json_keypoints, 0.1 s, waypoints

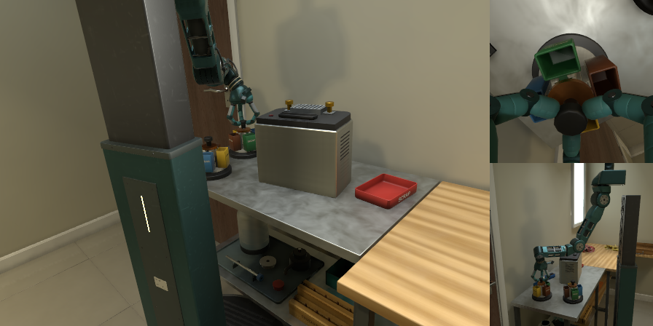R 473 128 122, 1 0 -100, -18 98 0, 27, tips 0 -22 135, 18 10 135, -19 11 135. Base. Camera -628 -611 470, 77 52 -36, 53 -84 -9
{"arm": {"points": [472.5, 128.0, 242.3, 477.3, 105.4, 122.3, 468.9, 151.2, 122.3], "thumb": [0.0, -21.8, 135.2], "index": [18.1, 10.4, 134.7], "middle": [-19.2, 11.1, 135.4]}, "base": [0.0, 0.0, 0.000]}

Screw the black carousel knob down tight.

{"arm": {"points": [474.1, 126.0, 242.8, 474.5, 109.8, 122.8, 474.4, 142.8, 122.9], "thumb": [0.0, -20.9, 134.2], "index": [16.1, 9.4, 133.7], "middle": [-17.4, 10.2, 134.3]}}
